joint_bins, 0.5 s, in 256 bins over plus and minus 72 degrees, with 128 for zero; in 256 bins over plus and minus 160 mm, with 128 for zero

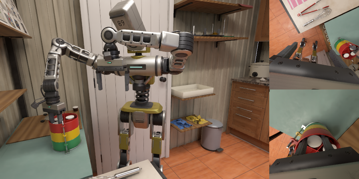R joints -39 128 5 110 111 -45 35, 377 -377 148, 0 0 -100, -14 -99 0, 47. L joints 111 8 -87 85 -70 97 -101, 402 -31 364, 0 0 -100, 0 -100 0, 110. Torso joints 471. Base. Camera 983 212 503, -94 -24 -23, -24 97 -3

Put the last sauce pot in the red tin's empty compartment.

138 127 126 130 131 121 126 115 128 128 128 128 128 128 128 255 128 128 128 128
